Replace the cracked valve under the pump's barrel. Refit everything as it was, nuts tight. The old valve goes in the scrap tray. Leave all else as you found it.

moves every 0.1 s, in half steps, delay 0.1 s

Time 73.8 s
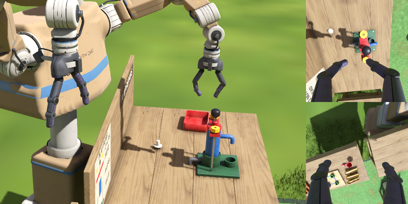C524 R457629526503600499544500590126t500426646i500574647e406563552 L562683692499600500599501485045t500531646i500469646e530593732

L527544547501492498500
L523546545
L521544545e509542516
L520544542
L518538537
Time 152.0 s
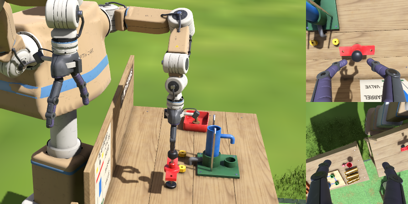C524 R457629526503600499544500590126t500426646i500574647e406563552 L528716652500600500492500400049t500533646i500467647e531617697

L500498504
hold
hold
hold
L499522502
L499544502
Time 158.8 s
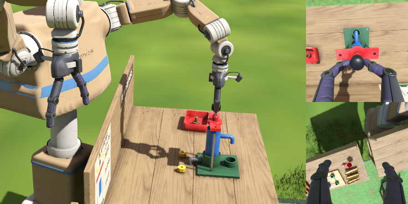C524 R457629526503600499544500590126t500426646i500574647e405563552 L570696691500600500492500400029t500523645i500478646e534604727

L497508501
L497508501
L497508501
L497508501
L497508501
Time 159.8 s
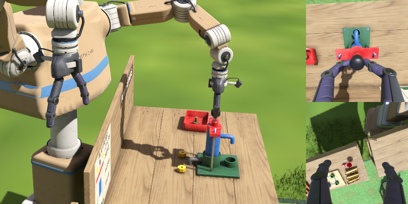C524 R457629526503600499544500590126t500426646i500574647e406563552 L570701691500600500492500400029t500523645i500478645e535608727

hold
L497498501t500480493i500530487
Lt500493498i500511497
Lt500501500i500499500
L494498504500498500500
L474494507500492500500t500502500i500498500
L449490510500482500500t500502500i500498500
L423496516500472500500i500498500
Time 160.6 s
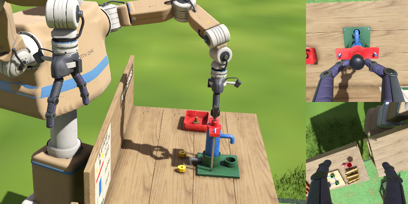C524 R457629526503600499544500590126t500426646i500574647e406563552 L568701692500600500494500400033t500526645i500476646e535608729

L415510521500466500500t500502500i500496500
L420532525500464500500
L434554526500464500500t500502501i500497501
L457574529499466502500
L471590530499468502500
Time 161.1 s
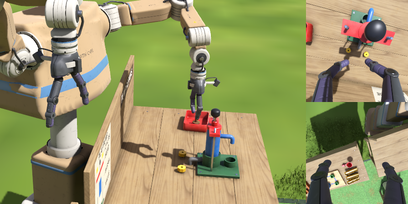C524 R457629526503600499544500590126t500426646i500574647e406563552 L550707697501600500522500402040t500528645i500472646e533612742

L480596531500468500500
L482598531500468500500
L483594532498470499500e497554503
L484592530499470497500
L485586528501472498500
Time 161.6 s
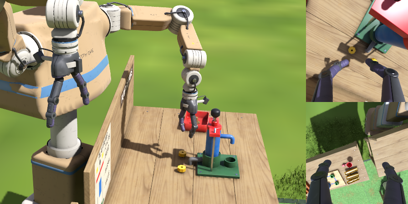C524 R457629526503600499544500590126t500426646i500574647e406563552 L544731704499600500549500413042t500529646i500471647e533627745

L486574525500476500500
L492542514498486499500
hold
hold
hold
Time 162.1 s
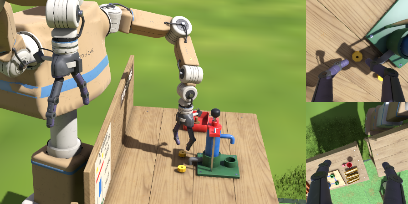C524 R457629526503600499544500590126t500426646i500574647e406563552 L542747709500600500563500422042t500529646i500471647e531636745

L497496501
L497500501
L498522499
L498542499e495540485
L498546499
L497536501t500495500i500505500
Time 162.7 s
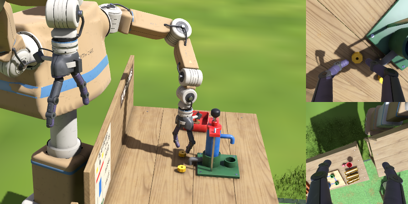C524 R457629526503600499544500590126t500426646i500574647e406563552 L542751709500600500562500422042t500529646i500471647e531640743

L498520499501502498500
Lt500494500i500506500
Lt500499500i500502500
Lt500490497i500514496
L497496501500498500500t500498499i500502499
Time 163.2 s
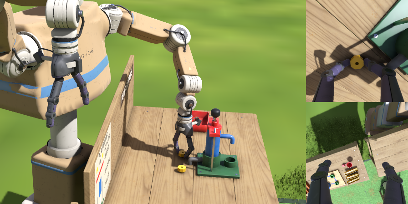C524 R457629526503600499544500590126t500426646i500574647e406563552 L542757709500600500562500421031t500524646i500477647e530644741

Lt500490497i500514495
Lt500484494i500524490
Lt500481493i500528488
L499494502i500526489
L499470502500498500500t500483493i500524490
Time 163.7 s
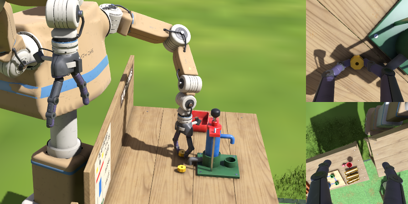C524 R457629526503600499544500590126t500426646i500574647e406563552 L542757709500600500563500422025t500521645i500480646e530644742

L500444500500492500500t500484494i500522491
L504428500498480499500t500485495i500521492
L509424499500470500500t500486495i500520492
L511420500500464500500i500520493
L511422500502462501500i500519493
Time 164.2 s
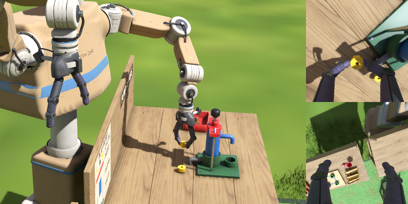C524 R457629526503600499544500590126t500426646i500574647e406563552 L543744709501600500572499431025t500521645i500480646e530636747

L511422500499462502500t500487495
L511422498499462502500t500487496i500518494
L509424499500464500500t500488496
L509422499502462501500
L511422498502462501500i500517494
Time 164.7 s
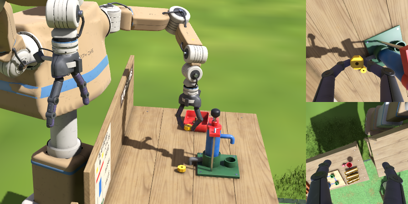C524 R457629526503600499544500590126t500426646i500574647e406563552 L546724708501600499591499458025t500521646i500479646e530627752

L513426499502462501500t500489496i500516494e503456497
L516434498500462500500t500490497i500516495e503450493
L522444498500462500500i500515495e504452484
L536456496499462502500e507466477
L546470496501464503500e510482474
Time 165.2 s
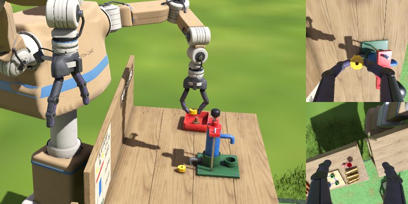C524 R457629526503600499544500590126t500426646i500574647e406563552 L551707708501600500600499491025t500521646i500479646e530616752

L558484494502464501500t500490497i500514495e514494463
L564496495501464498500t500491497e516502453
L566504495501464498500i500513496
L560504495501468498500
L537502497501480498500
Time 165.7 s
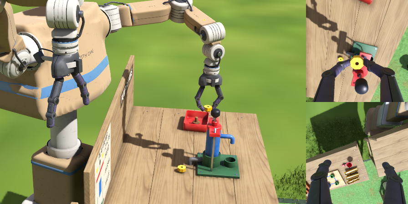C524 R457629526503600499544500590126t500426646i500574647e406564553 L566704707499600500597501524026t500521646i500479646e533614743

hold
L499496502
L497496501
hold
L498500499
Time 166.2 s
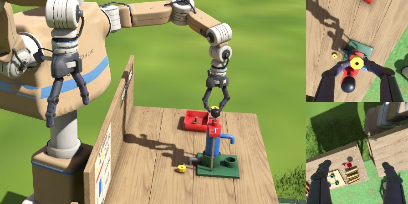C524 R457629527503600499544500590126t500426646i500574647e406564553 L571704706500600501595500532026t500521646i500479646e534615740

L497510501
L497520501
L497526503498500499500
L497524501498508499500
L497514501500546500500
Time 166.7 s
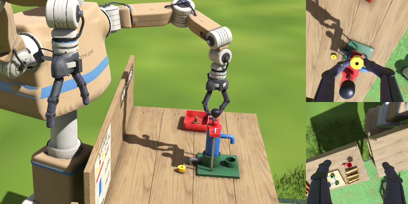C524 R457629526503600499544500590126t500426646i500574647e406564553 L571708706500600500595500532026t500521646i500479646e534617739

L497504501500580500500
L497498501500564500500
L497498501500528500500
hold
hold
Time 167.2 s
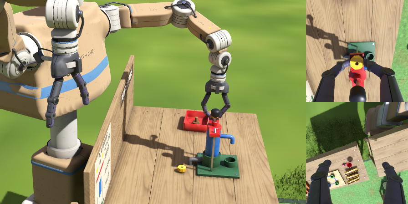C524 R457629526503600499544500590126t500426646i500574647e406564553 L571710706500600500600500492026t500521646i500479646e534617738

Lt500494498i500510497
Lt500498499i500503499
Lt500501500i500499500
L494498500t500503500i500497500
L468496490t500505500i500495500
L441494480t500507500i500493500
L432494482t500504500i500495500
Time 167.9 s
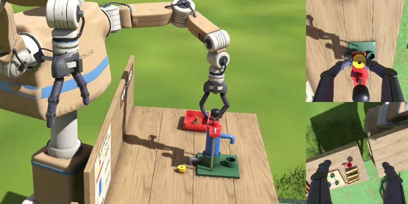C524 R457629526503600499544500590126t500426646i500574647e406564553 L568710705500600500600500491040t500531647i500475646e534617739

L440498501t500496499
L456498526t500490499i500499500
L473500549t500488498e490498532
L502500561t500492498e491496529
L528502551e496500511
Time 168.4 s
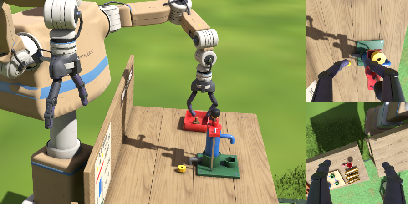C524 R456629526503600499544499590126t500426646i500574647e405563552 L558709707500600500600500490039t500527645i500471646e532616747

L541500528t500500501e504500491
L542498503500498500500t500503501
L528494477t500503501
L513496460t500505501
L490496449
